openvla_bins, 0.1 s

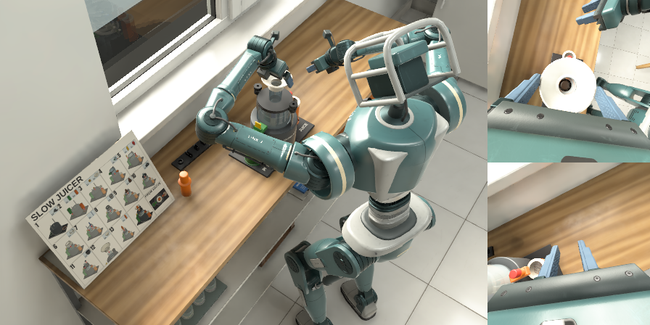R 262 -355 1930, -39 9 92, 79 -49 38, 36. L 108 -284 1728, 29 26 92, 80 47 -38, 103. Base. Camera 2271, 0 -63 -78

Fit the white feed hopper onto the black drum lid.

128 128 128 128 128 128 83 128 129 129 128 128 128 230 128 128 128
